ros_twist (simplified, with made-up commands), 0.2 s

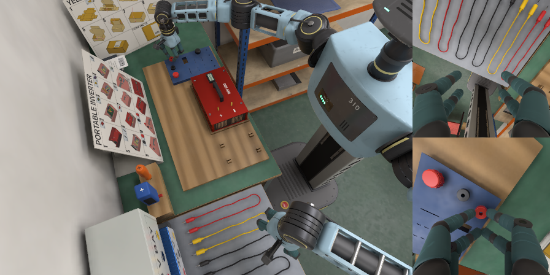R 467 -622 53, 0 0 -100, 50 -87 0, 16, tips 18 -16 130, 19 16 129, -19 7 126, -19 -7 126. L 420 241 183, 0 0 -100, 43 -90 0, 66, tips 18 41 131, 19 -41 131, -19 -41 131, -19 41 131. Base. Camera 578 235 896, -10 -43 -90, -93 36 -6

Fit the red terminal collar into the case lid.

right_twist: {linear: {x: 0.000, y: 0.010, z: 0.178}, angular: {x: 0.00, y: 0.00, z: 0.00}}
right_gripper: {position: 0.001}
right_thumb: {thumb_x: 0.000, thumb_y: 0.006, thumb_z: -0.004}
right_index: {index_x: 0.000, index_y: -0.006, index_z: 0.000}
right_middle: {middle_x: 0.000, middle_y: 0.000, middle_z: 0.000}
right_ring: {ring_x: 0.000, ring_y: 0.000, ring_z: 0.000}
left_twist: {linear: {x: 0.000, y: 0.000, z: 0.000}, angular: {x: 0.00, y: 0.00, z: 0.00}}
left_gripper: {position: 0.066}
left_thumb: {thumb_x: 0.000, thumb_y: 0.000, thumb_z: 0.000}
left_index: {index_x: 0.000, index_y: 0.000, index_z: 0.000}
left_middle: {middle_x: 0.000, middle_y: 0.000, middle_z: 0.000}
left_ring: {ring_x: 0.000, ring_y: 0.000, ring_z: 0.000}
cmd_vel: {linear: {x: 0.000, y: 0.000}, angular: {z: 0.00}}
